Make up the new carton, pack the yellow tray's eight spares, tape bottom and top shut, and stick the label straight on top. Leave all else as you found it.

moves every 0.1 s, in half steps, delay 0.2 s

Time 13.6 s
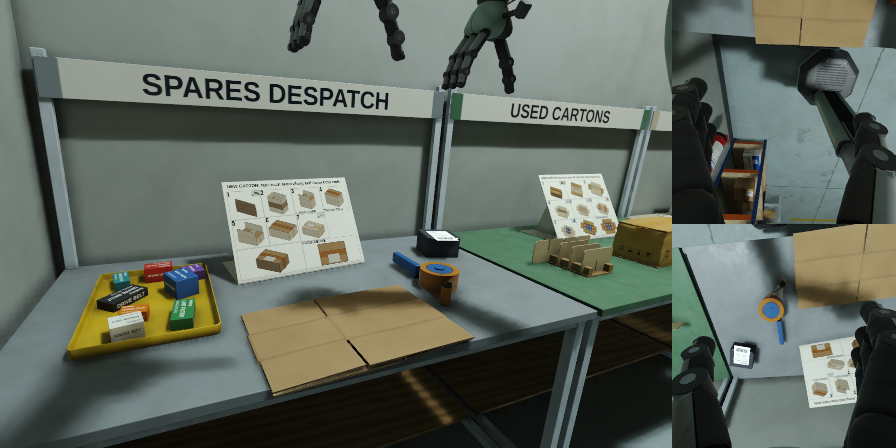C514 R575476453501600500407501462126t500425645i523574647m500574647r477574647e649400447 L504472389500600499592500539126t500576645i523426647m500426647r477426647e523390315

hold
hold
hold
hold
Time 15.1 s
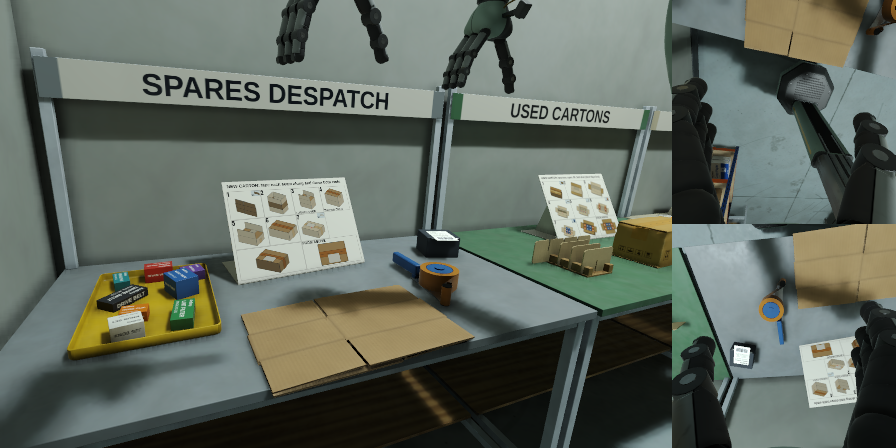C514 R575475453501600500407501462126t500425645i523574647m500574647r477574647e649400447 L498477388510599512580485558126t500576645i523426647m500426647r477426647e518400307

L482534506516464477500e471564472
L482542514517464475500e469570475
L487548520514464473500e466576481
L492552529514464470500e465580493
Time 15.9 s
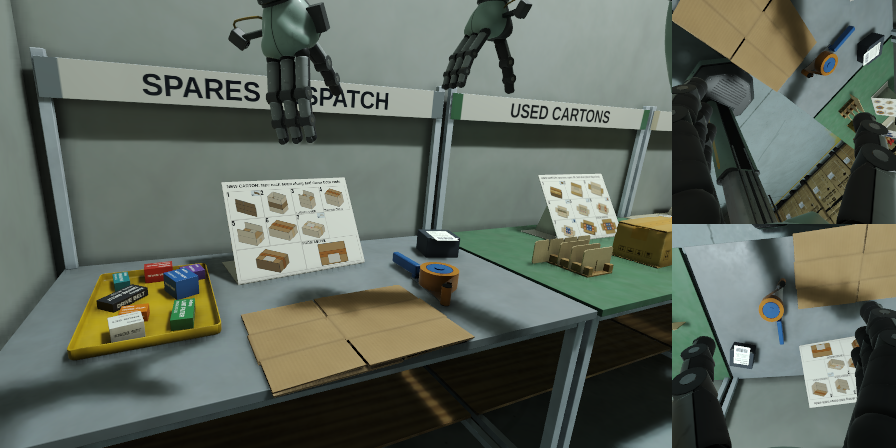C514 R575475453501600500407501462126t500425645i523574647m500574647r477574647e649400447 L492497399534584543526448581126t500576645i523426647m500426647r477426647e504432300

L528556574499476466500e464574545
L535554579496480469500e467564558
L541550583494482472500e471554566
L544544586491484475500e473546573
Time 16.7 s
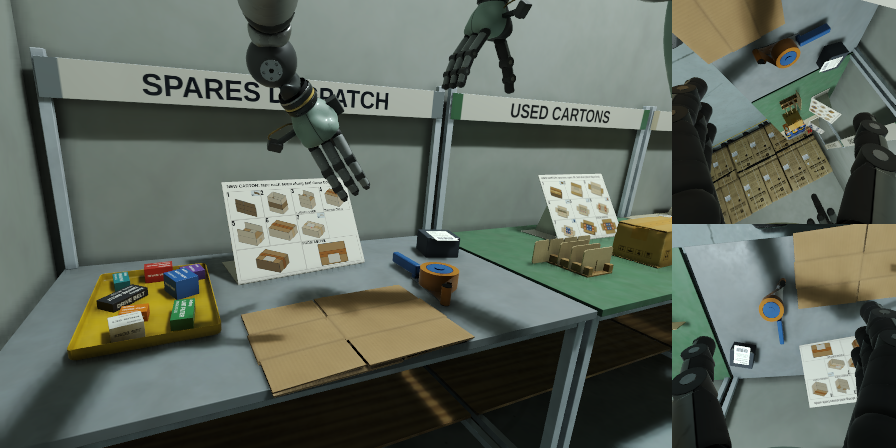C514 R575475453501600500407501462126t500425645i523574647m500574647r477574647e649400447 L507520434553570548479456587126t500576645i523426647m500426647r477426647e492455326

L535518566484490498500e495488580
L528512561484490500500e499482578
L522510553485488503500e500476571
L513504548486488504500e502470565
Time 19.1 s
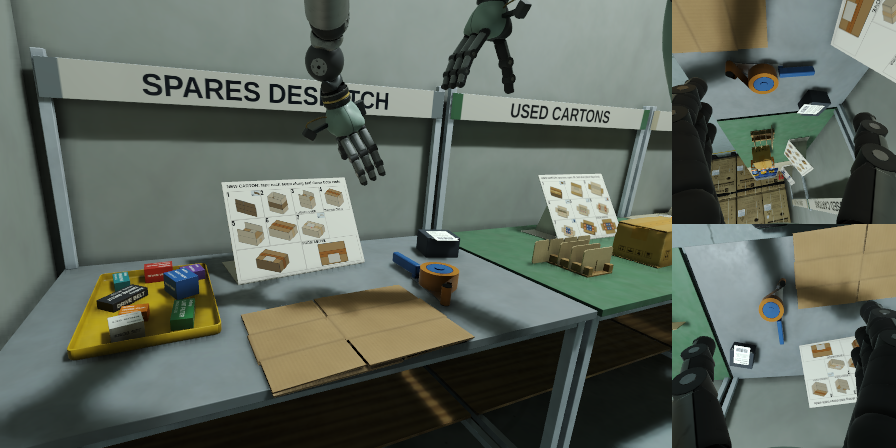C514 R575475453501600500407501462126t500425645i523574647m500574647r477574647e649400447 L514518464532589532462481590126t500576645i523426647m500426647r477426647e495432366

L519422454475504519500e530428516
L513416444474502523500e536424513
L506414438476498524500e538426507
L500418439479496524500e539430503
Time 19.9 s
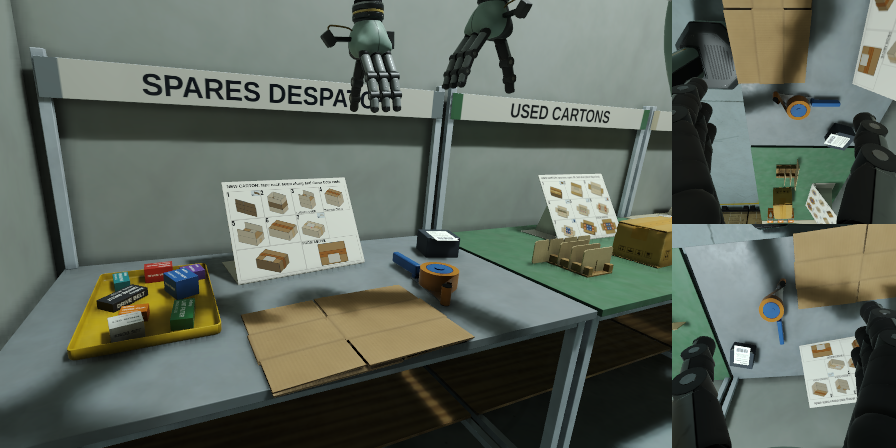C514 R575475453501600500407501462126t500425645i523574647m500574647r477574647e649400447 L515486442503600503463499593126t500576645i523426647m500426647r477426647e508404365

hold
L501498498
hold
hold
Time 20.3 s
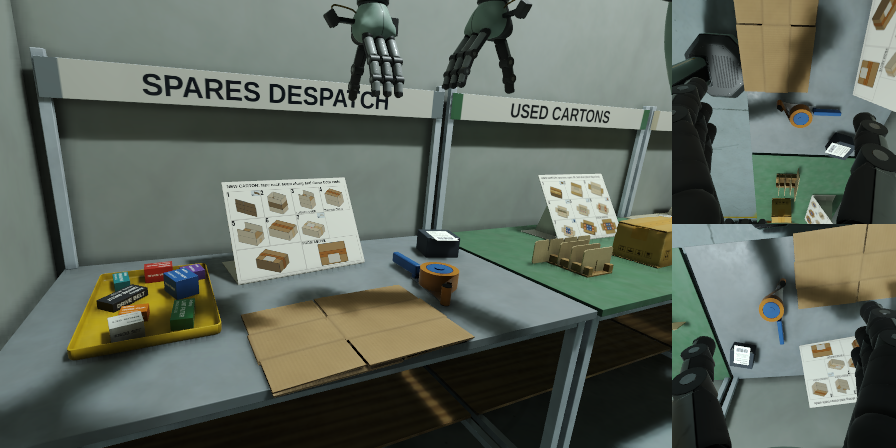C514 R575475453501600500407501462126t500425645i523574647m500574647r477574647e649400447 L515483439500600500462500593126t500576645i523426647m500426647r477426647e509402364

hold
hold
L507496498
L508496496
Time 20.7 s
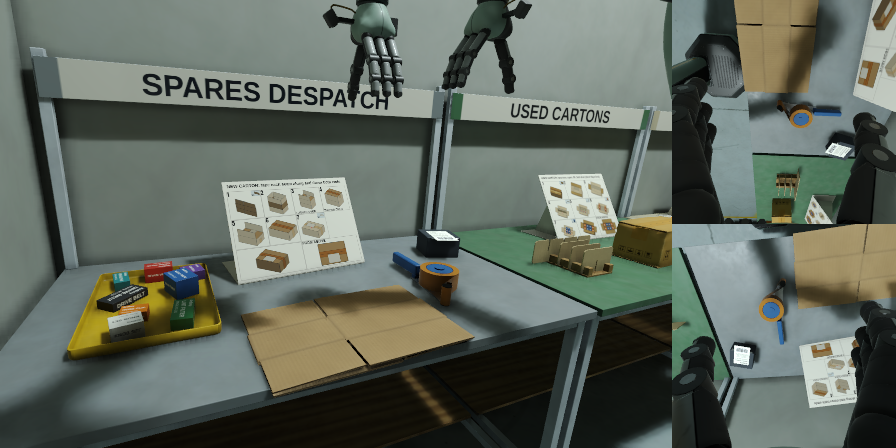C514 R575475453501600500407501462126t500425645i523574647m500574647r477574647e649400447 L515483439500600500462500593126t500576645i523426647m500426647r477426647e509402364

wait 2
L504498498
Lt500503499i500497499m500497499r500497499
Lt500511494i500489495m500489495r500489495
Lt500520487i500479488m500479488r500479488
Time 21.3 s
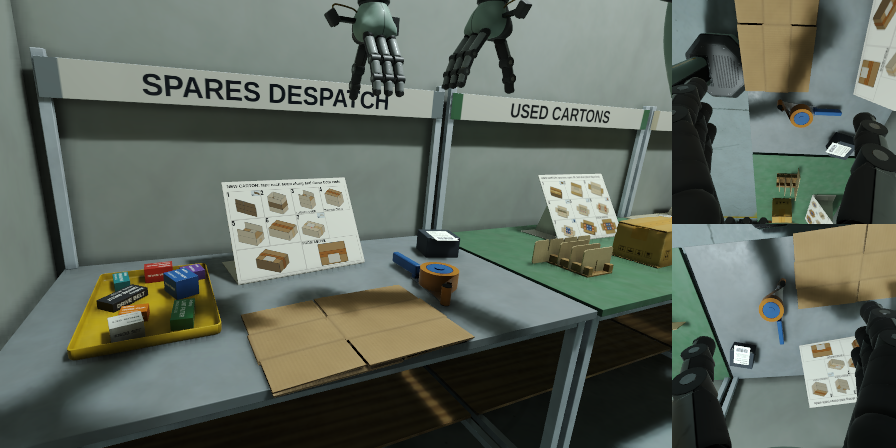C514 R575475453501600500407501462126t500425645i523574647m500574647r477574647e649400447 L515483439500600500462500593126t500576645i523426647m500426647r477426647e509402364

Lt500523483i500480487m500480487r500480487
Lt500520483i500482487m500482487r500482487
Lt500512489i500489491m500489491r500489491
Lt500506494
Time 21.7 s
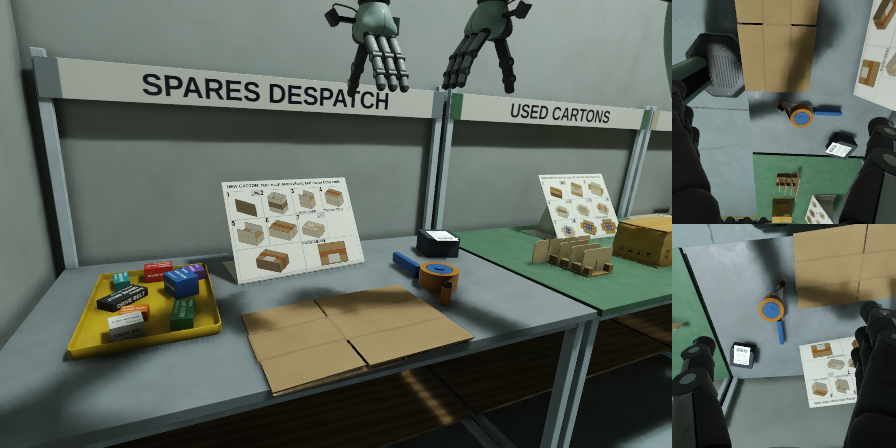C514 R575475453501600500407501462126t500425645i523574647m500574647r477574647e649400447 L515483439500600500462500593126t500594633i523406636m500406636r477406636e509402364

hold
hold
B501504505
B504514518
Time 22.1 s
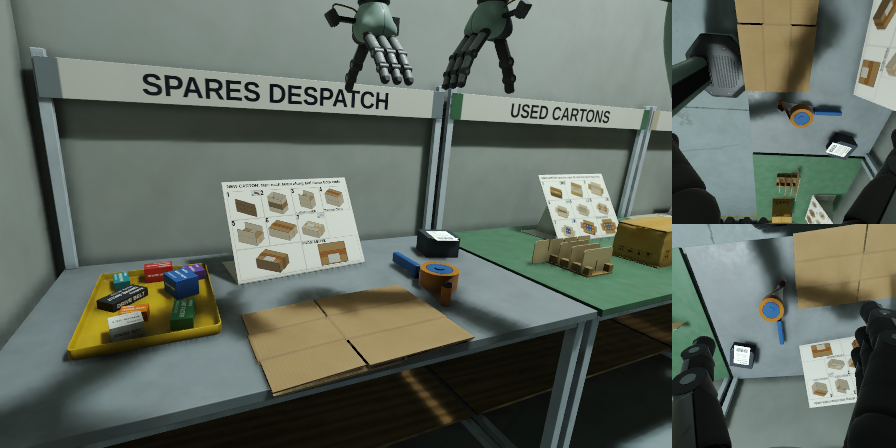C514 R575475453501600500407501462126t500425645i523574647m500574647r477574647e649400447 L515483439500600500462500593126t500602625i523398629m500398629r477398629e509402364

B506527533
B508538546
B510546556
B511551562
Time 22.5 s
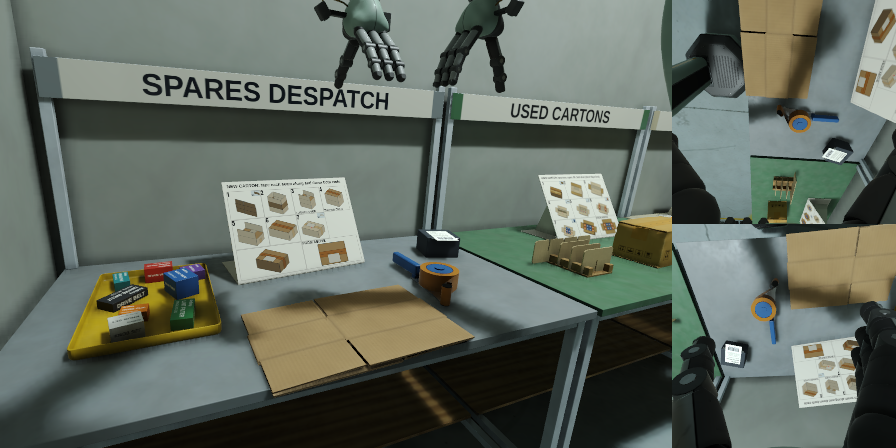C514 R563475448500600500410500456126t500425645i523574647m500574647r477574647e629400445 L504482430499600500456500590126t500602625i523398629m500398629r477398629e498402351

L499498493500500500500 B511552562
B510549560
L516492500 B509542552
B507532540
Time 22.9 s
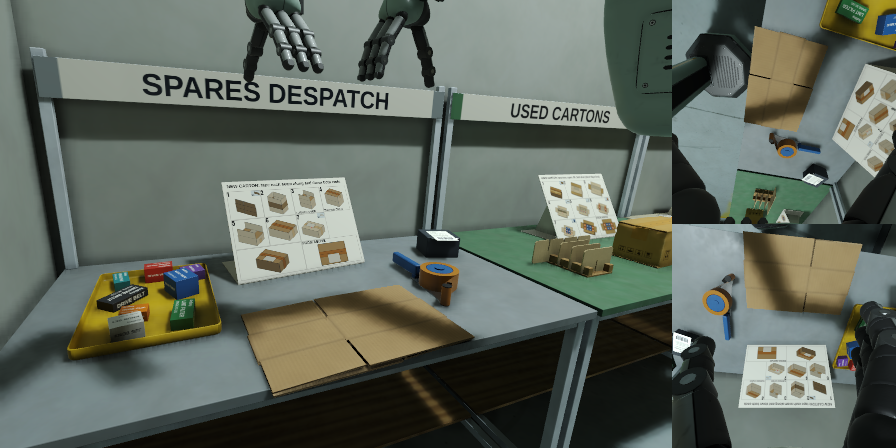C514 R520476426502600501420502440126t500425645i523574647m500574647r477574647e589400437 L465483397501600500440500580126t500602625i523398629m500398629r477398629e478402319

B504520526
B502508511
hold
hold
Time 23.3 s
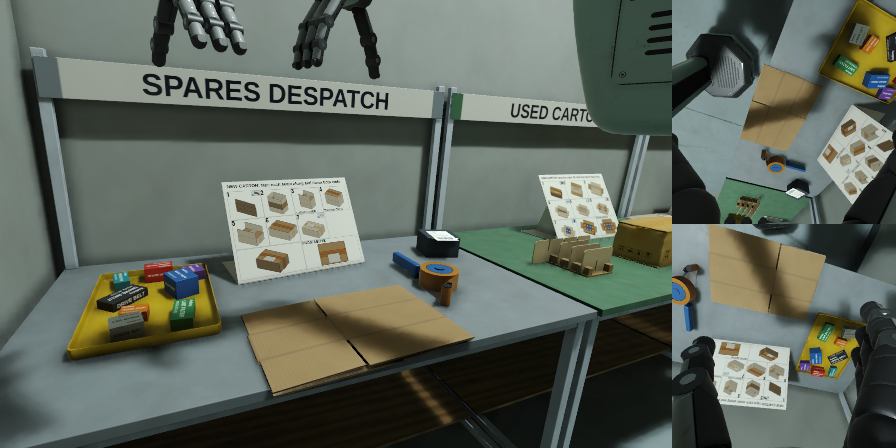C514 R501475410501600501427502432126t500425645i523574647m500574647r477574647e573400432 L449483375501600500432500573126t500602625i523398629m500398629r477398629e472401305

hold
hold
hold
hold
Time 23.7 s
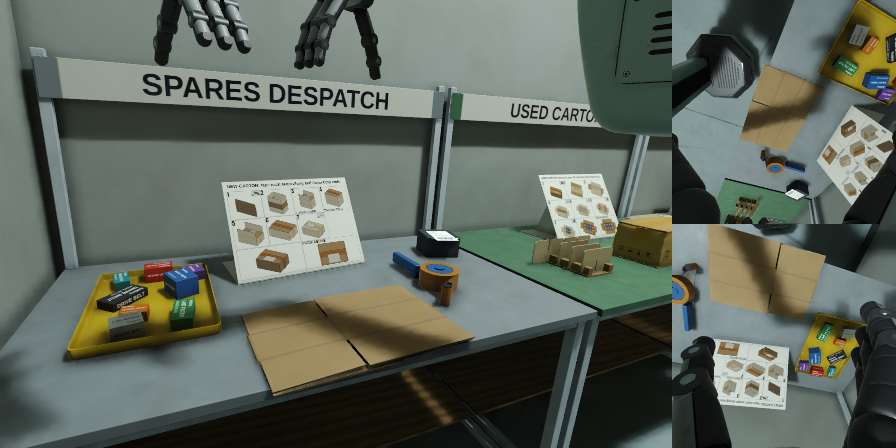C514 R503475412501600500427501432126t500425645i523574647m500574647r477574647e572400431 L452482378500600500432500573126t500602625i523398629m500398629r477398629e472402305

hold
hold
hold
L505498501
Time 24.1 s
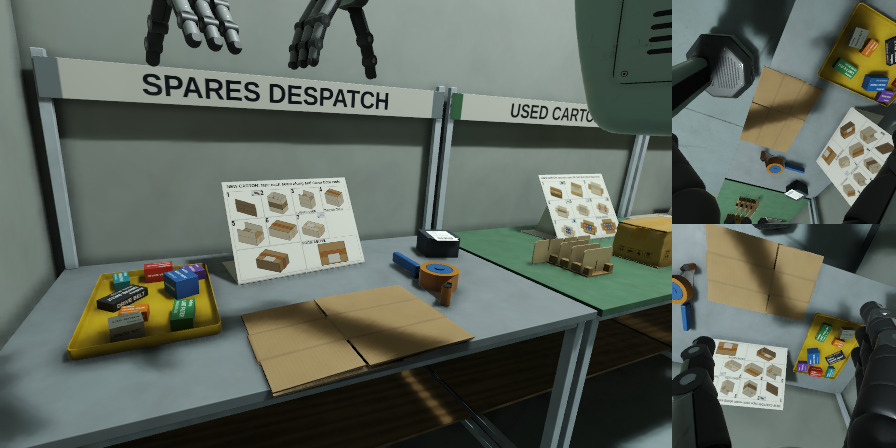C514 R501475410501600501427501432126t500425645i523574647m500574647r477574647e572400431 L450483376500600500432500573126t500602625i523398629m500398629r477398629e471402305

Rt500495498i500505498m500505498r500505498
Rt500486491i500515492m500515492r500515492
Rt500478484i500523486m500523486r500523486
Rt500477482i500523484m500523484r500523484
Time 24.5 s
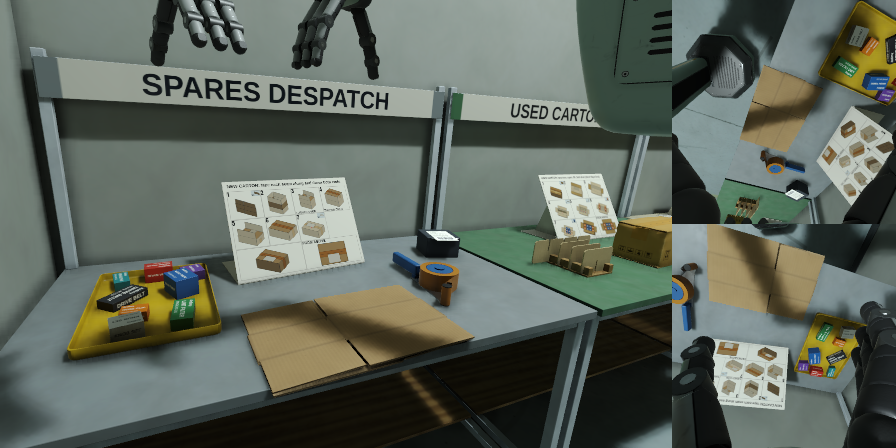C514 R502475411501600500427501432126t500423644i523576646m500576646r477576646e572400431 L450483377500600500432500573126t500602625i523398629m500398629r477398629e471402305

Ri500516488m500516488r500516488
R505498501t500490491
Ri500504497m500504497r500504497
hold
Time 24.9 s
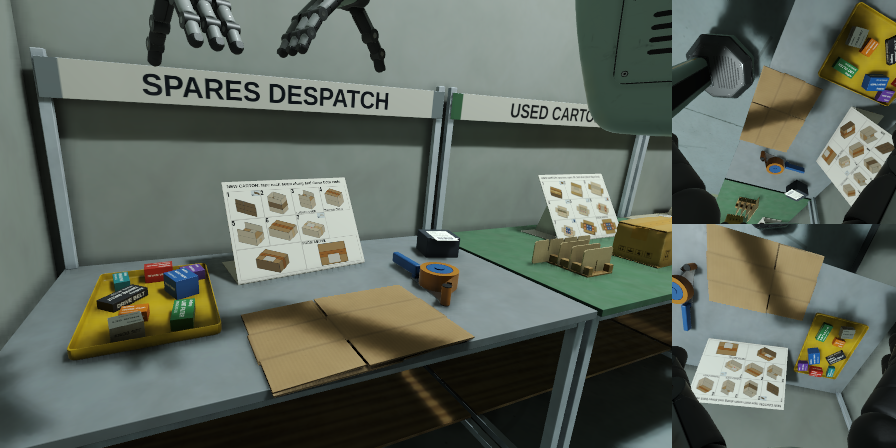C514 R501475411501600501427501432126t500401628i523600630m500600630r477600630e572400431 L450483376500600500432500573126t500602625i523398629m500398629r477398629e471402305

R507506500500496500500t500502502i500498502m500498502r500498502 L502504499t500497502i500502501m500502501r500502501
R518536510501472502500t500506506i500492505m500492505r500492505e516496516 L501536506500506500500t500494506i500506504m500506504r500506504
R532570523499446503500t500509508i500489507m500489507r500489507e532492530 L500570516500512500500t500491508i500509505m500509505r500509505
R544584530499434503500t500511509i500488507m500488507r500488507e535504542 L503584524500514500500t500489510i500511507m500511507r500511507
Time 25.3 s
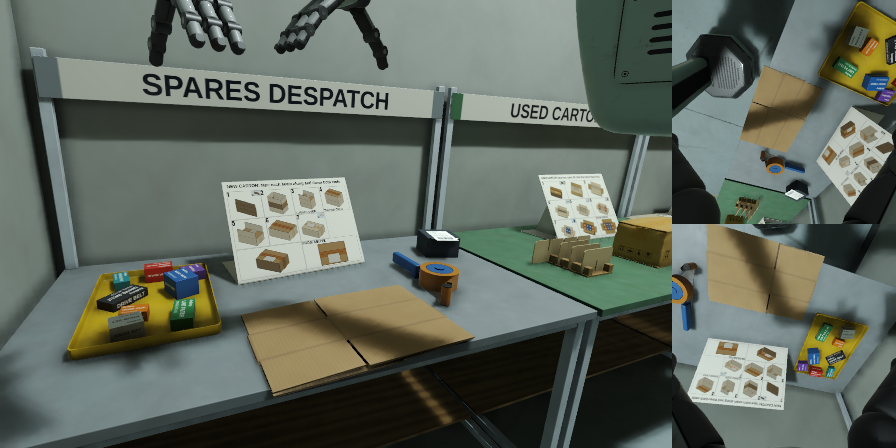C514 R502477411501600501430501429126t500399626i523601630m500601630r477601630e574400433 L450484377500600500432500574126t500601626i523400630m500400630r477400630e470403305

R547586535499434503500t500512509i500489507m500489507r500489507e530518550 L506584529500514500500t500487510i500512508m500512508r500512508
R547586535498434504500t500512509i500490507m500490507r500490507e524534556 L505584527501514502500t500487509i500512508m500512508r500512508
R545586532499434505500t500511508i500490507m500490507r500490507e521540555 L504584526501514502500t500487508i500511507m500511507r500511507e473552533
R544584530500434504500t500511507i500489507m500489507r500489507 L504584523500514500500t500487508i500511507m500511507r500511507e474558534
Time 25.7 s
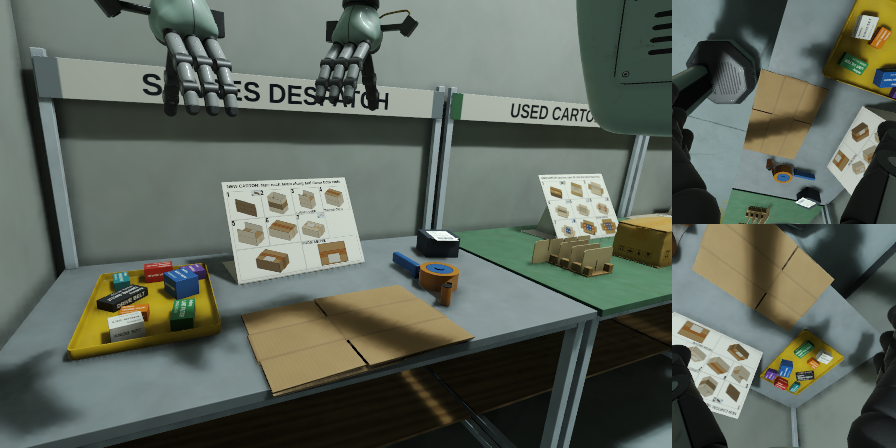C514 R510496418499600500471500404126t500410636i523587638m500587638r477587638e581403444 L450503382501600499440501580126t500590636i523412638m500412638r477412638e466410312

R544584530502434503500t500504502i500497501m500497501r500497501 L503582521500514500500t500488505i500511505m500511505r500511505e475566536
R545586532502434503500t500514506i500492503m500492503r500492503 L503582524501514502500t500489503i500511503m500511503r500511503e480560537
R546586533501434506500t500502501i500497501m500497501r500497501 L504584526501514502500t500491502i500511502m500511502r500511502e484560540
R544584534501434506500t500501501i500498502m500498502r500498502 L505582527501514502500t500497500i500510500m500510500r500510500e489560539
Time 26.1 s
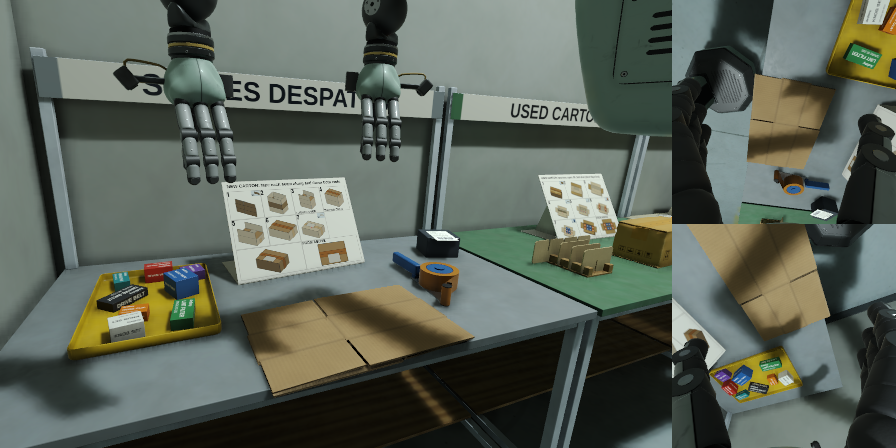C514 R519515425497600499522500403126t500420642i523578644m500578644r477578644e585410452 L450522387501600499450501586126t500576644i523425646m500425646r477425646e461424320

R545584536503434505500t500499500i500499501m500499501r500499501 L504584526501514502500t500499500i500510500m500510500r500510500e493558544
R546584533503434505500t500506502i500494503m500494503r500494503e516552535 L504584526501514502500t500498500i500510500m500510500r500510500e494566541
R543584533503434505500t500501500i500499500m500499500r500499500e527576549 L503584524500514500500t500494500i500510500m500510500r500510500
R543586533504434507500t500504502i500498501m500498501r500498501e537594555 L504584526502514499500t500491500i500511500m500511500r500511500
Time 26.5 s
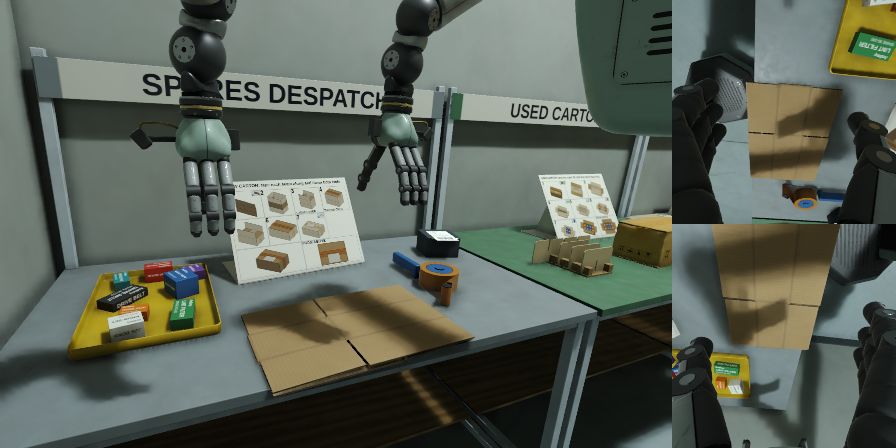C514 R529534433494600498567502426126t500423644i523575646m500575646r477575646e589419459 L450541393500600499460501591114t500571645i523439647m500439647r477439647e459437328

R544586534504434507500t500498500i500502500m500502500r500502500e544600550 L504584526501514502500t500489500i500511500m500511500r500511500
R546586533506434506500i500501500m500501500r500501500e545598541 L504584526501514502500t500489499i500512500m500512500r500512500
R546584533506434506500e549598531 L504582526501514502500t500490499i500505500m500505500r500505500
R544586534506434506500e552592525 L503584524501514502500t500490499i500505500m500505500r500505500
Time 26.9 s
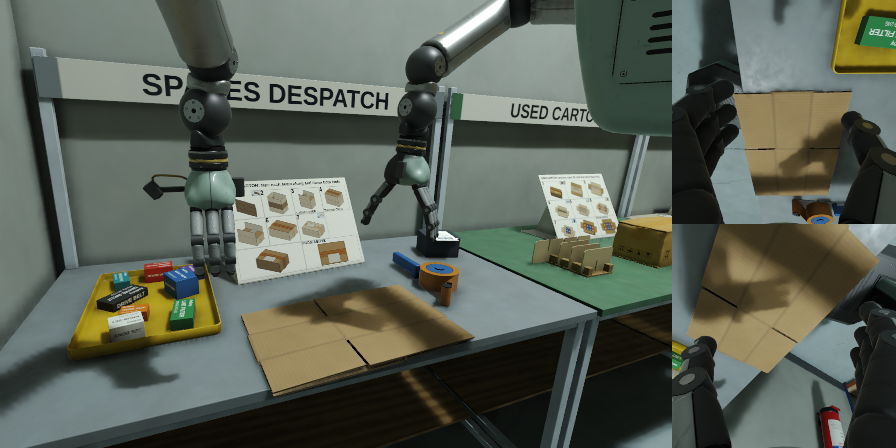C514 R538554440492600496594506467126t500425645i523574647m500574647r477574647e598439470 L451560399501600499470501595092t500561646i523452647m500452647r477452647e460448338

R543584533507434508500 L503582524501514502500t500490500i500503500m500503500r500503500
R542584531507432508500e548572511 L503584524500514500500t500489500e530578543
R539580530507438508500e551576507 L502580522500514500500t500497500i500503500m500503500r500503500
R527550519505462504500e532548502 L502548511t500488500i500508500m500508500r500508500
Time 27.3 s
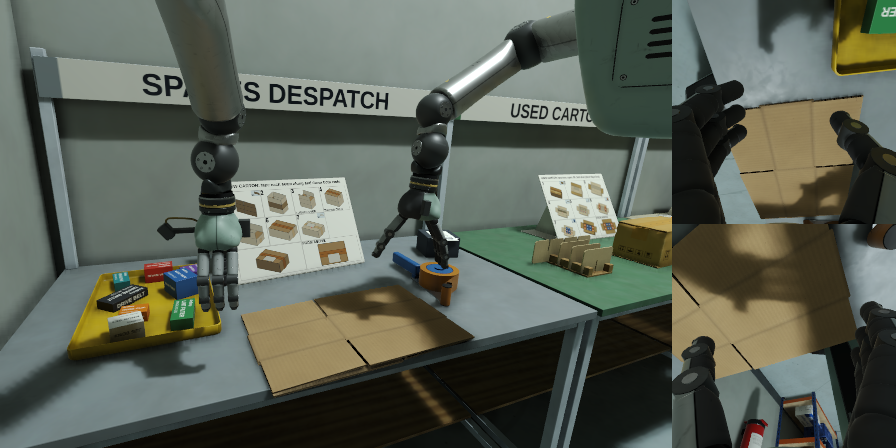C514 R547573447490599496598511518126t500424645i523574647m500574647r477574647e609457474 L451579405500600499481501598075t500550645i523458647m500458647r477458647e465462348

R510514506 L502512503t500499500i500501500m500501500r500501500
Lt500497500i500499500m500499500r500499500
L499496494503500501500
hold
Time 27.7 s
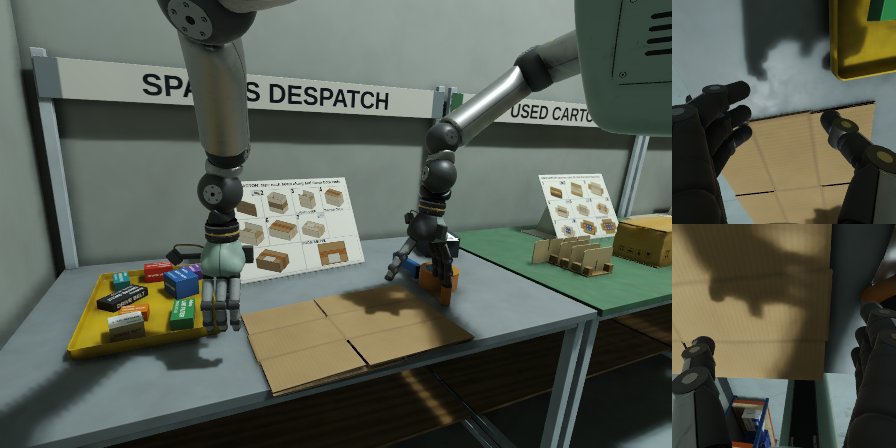C514 R552582451489599495591512540126t500424645i523574647m500574647r477574647e614463475 L452588408501600498485502599064t500543645i523462647m500462647r477462647e468468351

L502498499
hold
hold
L500498496
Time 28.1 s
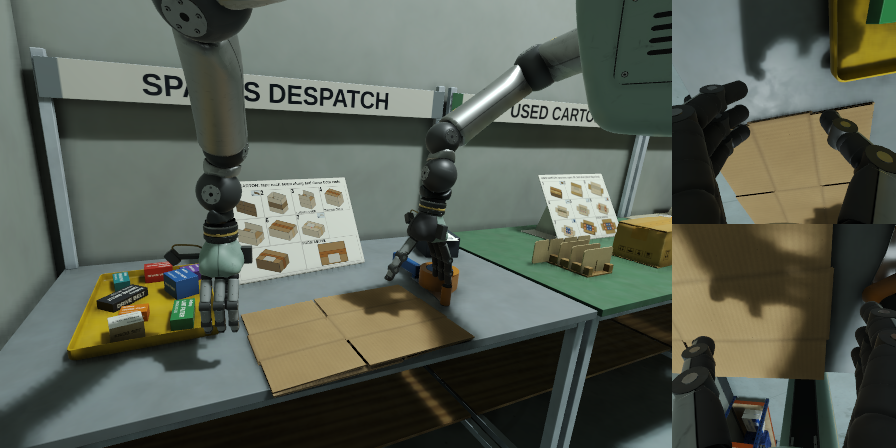C514 R551582451489599495591512540126t500424645i523574647m500574647r477574647e614463475 L451588407500600499485501599066t500543645i523460647m500460647r477460647e467468351

R500496496
hold
R501498497
hold
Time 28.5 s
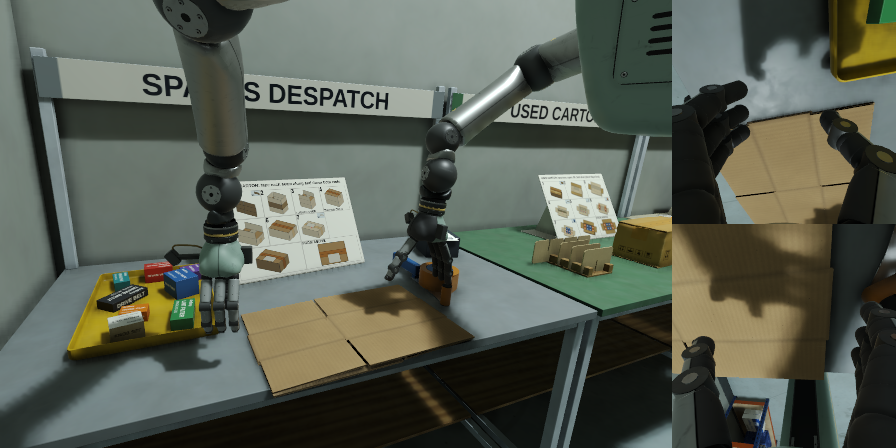C514 R551581450489599495591512540126t500424645i523574647m500574647r477574647e614463475 L451588407500600499485501599066t500543645i523460647m500460647r477460647e467468351

hold
R503522498500498500500 L501520490
R502548496 L500542484500498500500
R501558495500498500500 L499552482
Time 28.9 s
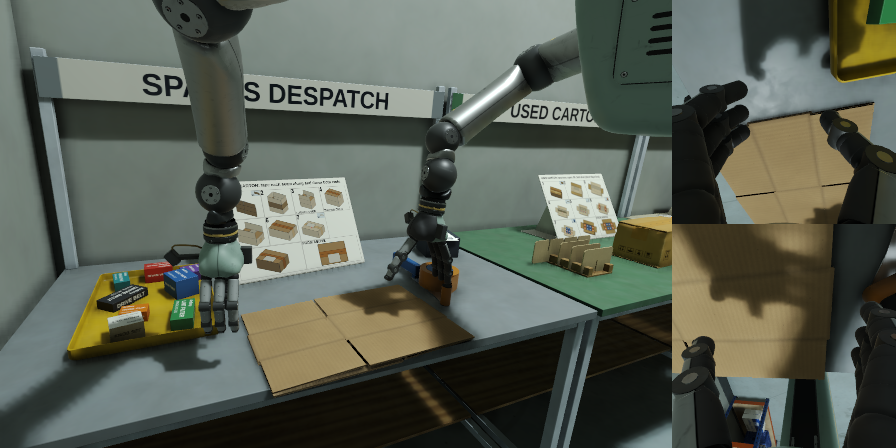C514 R551583450489599495591512540126t500424645i523574647m500574647r477574647e613464474 L451590407500600499485501599066t500543645i523460647m500460647r477460647e468469351

R500552496 L499546487500498500500
R502542496500498500500 L501536490
R503532498 L502526496
R503528498 L502520499e517530506
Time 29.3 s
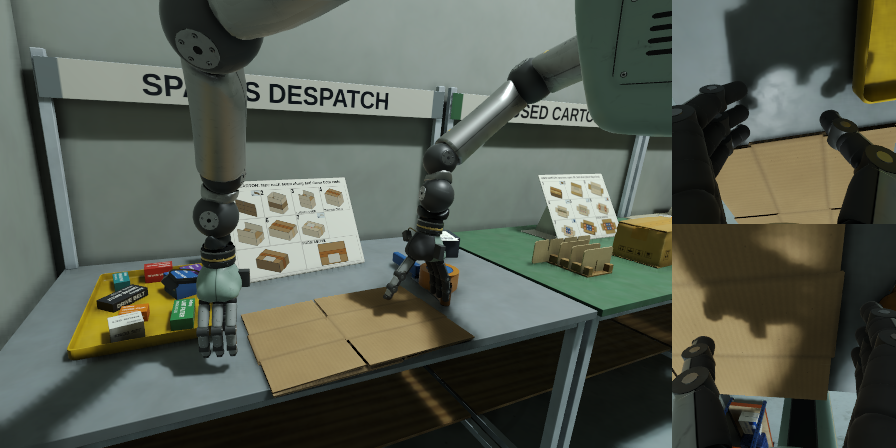C514 R551595450489599495590512541126t500424645i523574647m500574647r477574647e610471473 L451600404501600499484501599066t500543645i523460647m500460647r477460647e470476352

R499524498501500502500 L502518496e515530505
R490510494498500508500 L502512496
R482494490493500516500
R488484491488500523500
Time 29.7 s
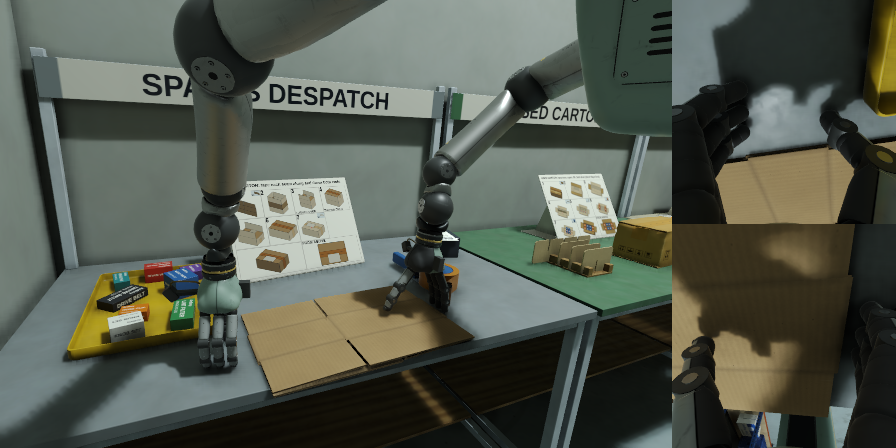C514 R550600449487599494590514542126t500424645i523574647m500574647r477574647e610475472 L451604404501600499484501599066t500543645i523459646m500459646r477460647e472481352

R496480498488500531500e581514507
R503478501486500534500e591516504 Lr500499500
R503478501484500535500e582510500
R500478500486500534500 L507498500i500499500m500499500
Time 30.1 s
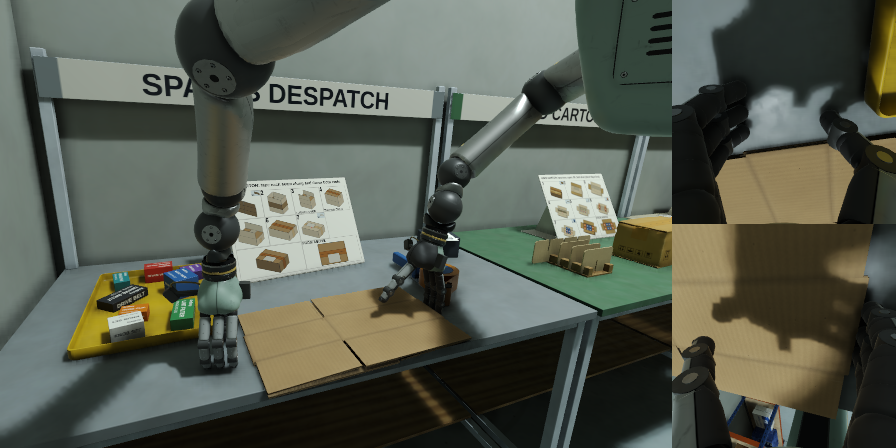C514 R548597448467593485585536539126t500424645i523574647m500574647r477574647e625477473 L451604404501600498484502599066t500543645i523459646m500459646r477459646e472481352

R499480498486500532500 L510498501
R496486498491500520500 L511500503
R492494495497500507500 L511500503
R491498493
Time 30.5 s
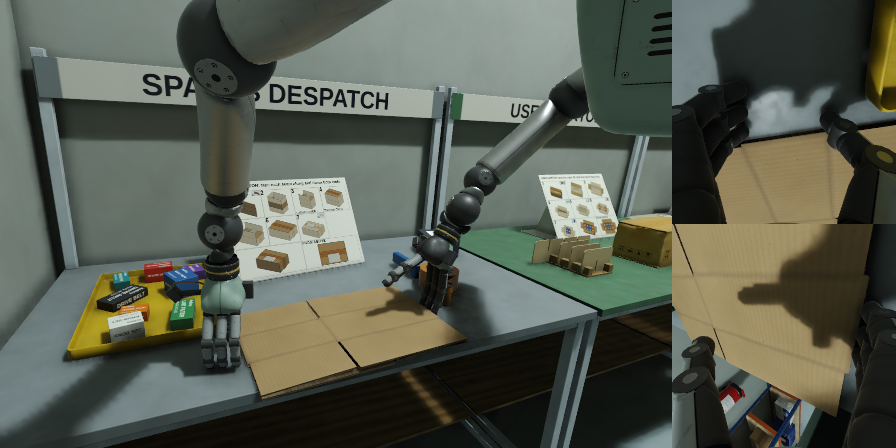C514 R547593448449582476575557535126t500424645i523574647m500574647r477574647e637478472 L452604405500600499484501599067t500543645i523459646m500459646r477459646e472481353

R491500493
Li500501500m500501500r500501500
hold
hold
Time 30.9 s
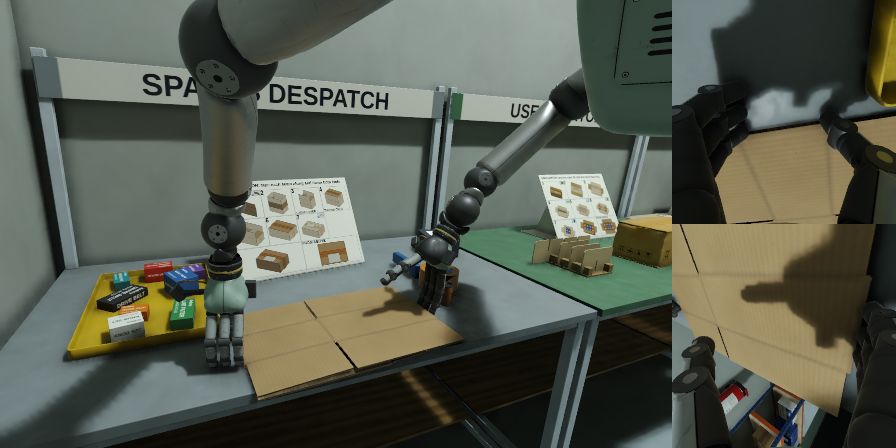C514 R546593447449582476575557535126t500424645i523575646m500575646r477575646e636478472 L453604405501600499483501599067t500543645i523458646m500458646r477459646e473481353

R495500496
R494500494m500498501r500498501 Lt500499500i500501501
R494498494i500498501 Lm500501501
R494498494499500503500m500497501r500497501
Ri500497501r500496501 L503500498
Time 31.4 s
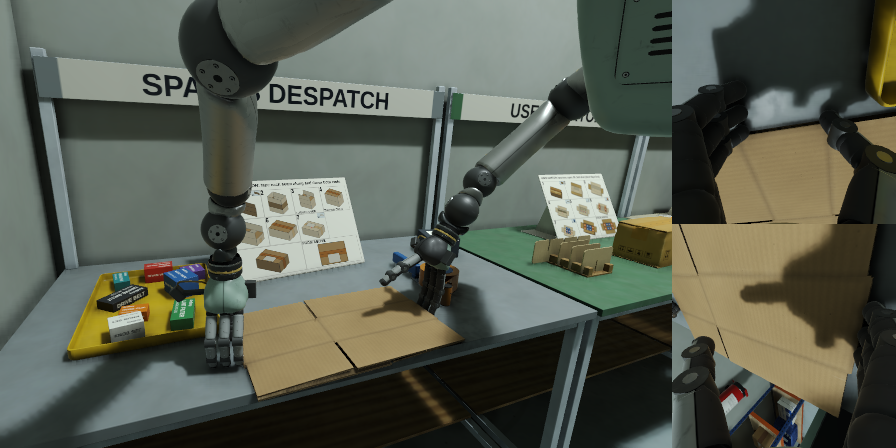C514 R546593447449583476575556535126t500424645i523576646m500576646r477576646e636478472 L453604405500600499483501599066t500543645i523459647m500459647r477459646e473481353

Ri500496501m500496501
R495496496r500495502 Lm500500499
R495484496m500496502
R494470494m500496502
R491456493i500496502r500495502 Lt500501500i500500499
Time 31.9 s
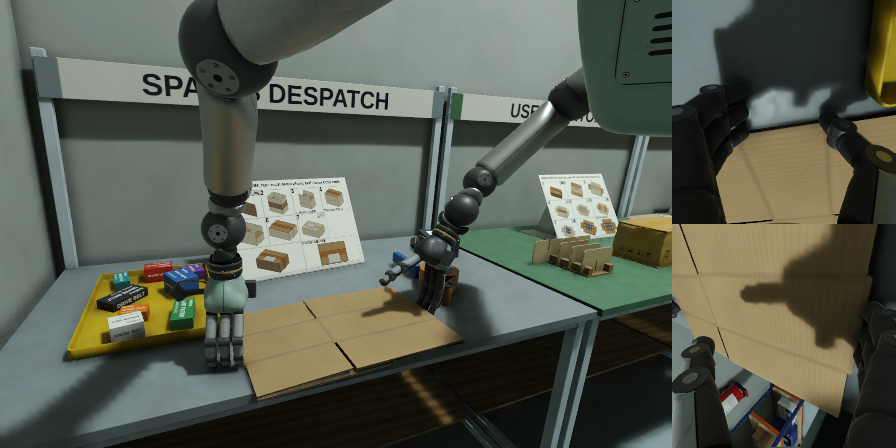C514 R546592447449583476575557535126t500424645i523575646m500575646r477575646e636478472 L453604405500600498483502599065t500542645i523459647m500460647r477459646e473481353

R491448493500500500500m500495502
R482438490502500496500
R472432484506500490500r500494502
R459426478505500485500i500495502m500495502
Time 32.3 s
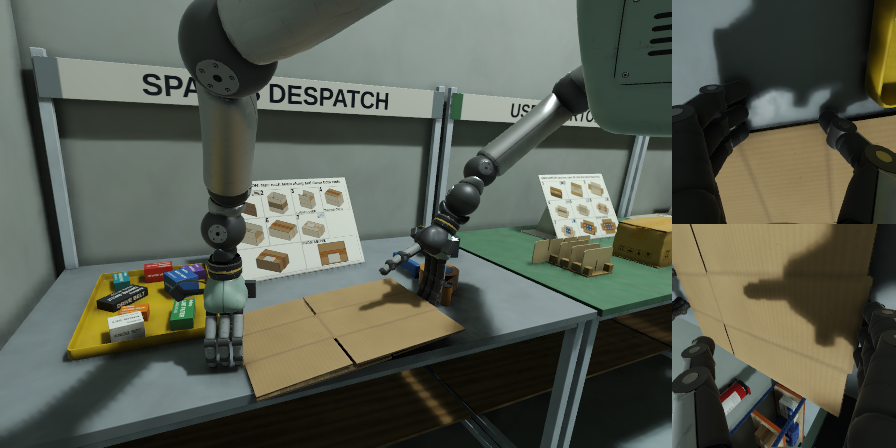C514 R545583447449583477575556535126t500424645i523575646m500575646r477575646e638472474 L453604405500600499483501599065t500542645i523459646m500459646r477459646e472481353

R449428472507500484500m500494502e427456511
R439432469508498486500r500492504
R430436465506498487500i500492503m500491503r500490504 Lt500502500
R422444458504500488500i500489505m500488505r500487506
